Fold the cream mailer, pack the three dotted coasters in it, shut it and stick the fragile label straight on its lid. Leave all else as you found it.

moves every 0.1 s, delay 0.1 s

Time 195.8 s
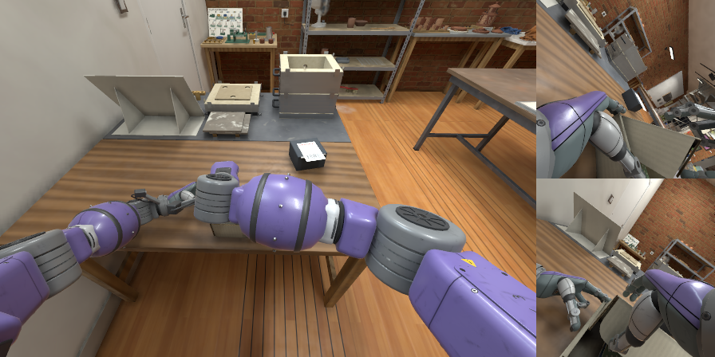C545 R475603345497596529491471595074t515503625i524592626m506592625r489541564e551563283 L463620354597501477478488403096t515512623i523394624m507394625r490460566e415577282 E514545

R500522502490500499500r501500503e494501500
R500524501491500500500e495502499 Lm500506501
R500522498492500499500t500503500
R500520495491500499500 Lm499505501
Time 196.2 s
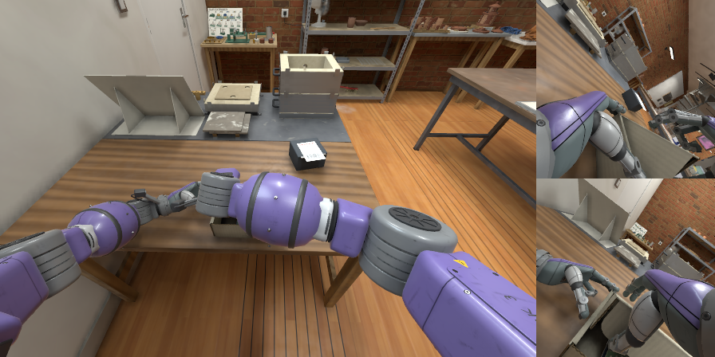C545 R475612344499599516491484598074t515503624i524592626m506592625r490541567e548564283 L463620354597501477478487403096t515512623i523394624m507395625r490460566e415576282 E514545

R499515496492500500500r500499500
R500510497t500503500r500500499 Lm499504501
Ri500498500m501498501 Lm500504501
Rm501497501
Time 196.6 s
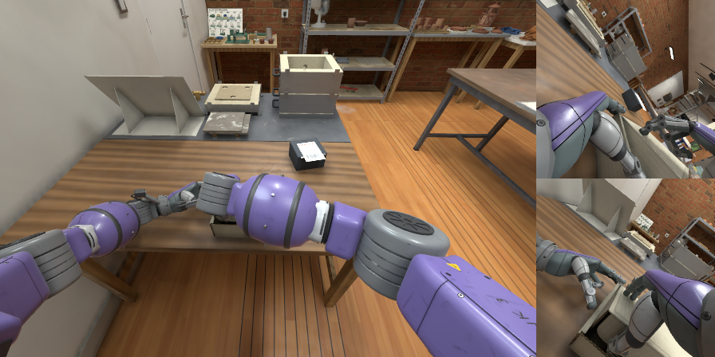C545 R474615343498599511491489599078t515501624i524594625m505594624r490540566e547565283 L463620354597501478478488403096t515512623i523394624m506394625r490460566e415577282 E514545

Rt500504501i500497500
R500505500497500499500t500499501i500503500m501502501
R500506498495500499500t500495501i500505501m501505502
R501506497493500499500t500495501i500506501m501506502 Lm500504501
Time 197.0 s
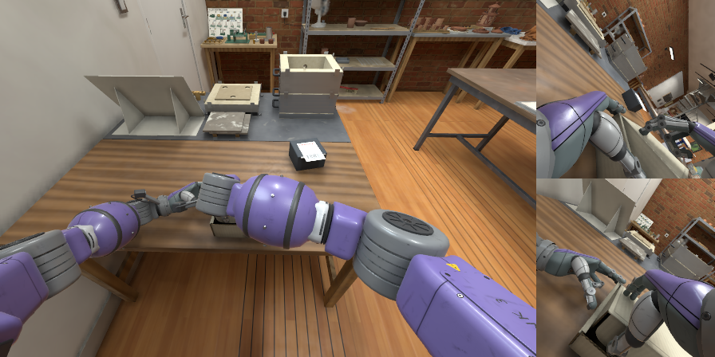C545 R474615342499600509491491599087t515496624i524597625m506598625r490540566e547564283 L463620354597501478478488403096t515512623i523394624m506394625r490460566e414577282 E514545

R501505497493500499500t499498500i500505500m501504501
R501505497493500499500
R501506497493499499500
R500507498493500499500t500499500m500498501 Lm499503500
